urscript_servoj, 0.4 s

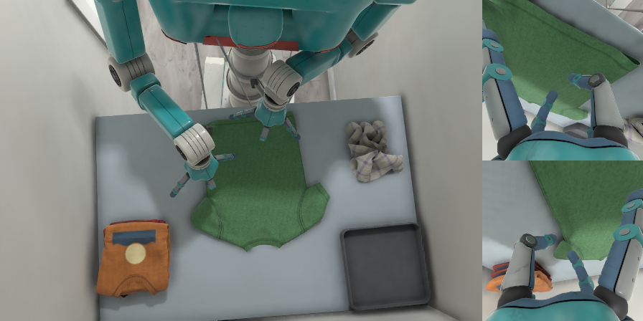R joints 22 7 -34 104 11 -104 5, 412 -99 882, 25 4 -97, 76 61 22, 27, tips 0 -21 123, 96 0 109, 0 20 123, -96 0 108. L joints -4 2 -49 124 -13 -101 32, 270 55 878, 35 -11 -93, -91 17 -36, 28, tips 0 21 123, 96 0 108, 0 -21 123, -92 0 112. Torso joints 552. Base. Camera 499 6 1932, -13 -1 -99, -7 100 0
servoj([0.3792, 0.1243, -0.5920, 1.8170, 0.1893, -1.8106, 0.0840]) # right
rq_move(200) # right
set_thumb([0.000, -0.021, 0.123]) # right
set_index([0.096, 0.000, 0.109]) # right
set_middle([0.000, 0.020, 0.123]) # right
set_ring([-0.096, 0.000, 0.108]) # right
servoj([-0.0773, 0.0283, -0.8600, 2.1717, -0.2344, -1.7651, 0.5510]) # left
rq_move(198) # left
set_thumb([0.000, 0.021, 0.123]) # left
set_index([0.096, 0.000, 0.108]) # left
set_middle([0.000, -0.021, 0.123]) # left
set_ring([-0.092, 0.000, 0.112]) # left
set_torso([0.552])
set_base([0.000, 0.000, 0.0000])

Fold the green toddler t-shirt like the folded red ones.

servoj([0.4884, 0.1240, -0.5643, 1.6873, 0.2566, -1.7916, -0.0115]) # right
set_index([0.096, 0.000, 0.108]) # right
set_ring([-0.097, 0.000, 0.109]) # right
servoj([-0.0305, 0.0061, -0.8360, 2.1398, -0.1864, -1.7628, 0.5118]) # left
set_index([0.096, 0.000, 0.109]) # left
set_ring([-0.095, 0.000, 0.109]) # left
